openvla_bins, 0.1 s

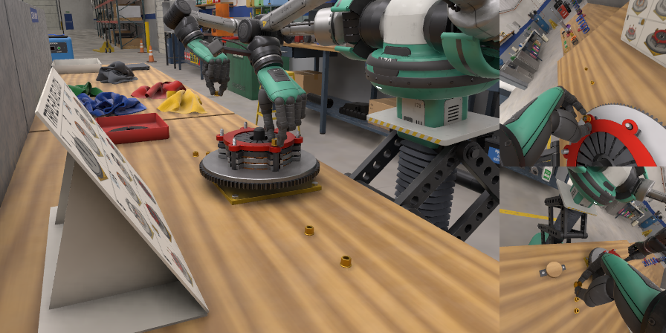R -89 -205 1156, 1 95 32, 88 14 -45, 1, tips 16 36 124, 16 58 126, 7 45 63, -10 43 56, -22 42 50. L 52 -56 844, 0 95 33, -46 -29 84, 9, tips 15 -30 124, 15 -64 126, 7 -44 74, -10 -40 66, -22 -39 59. Base. Camera 342, -1 -95 -32

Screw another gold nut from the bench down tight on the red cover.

128 128 128 128 128 128 1 128 128 128 128 128 128 128 128 128 128 128 128 128 128 128 128 128 128 128 129 128 14 128 126 128 128 130 128 128 128 128 128 128 128 128 128 128 128 128 128
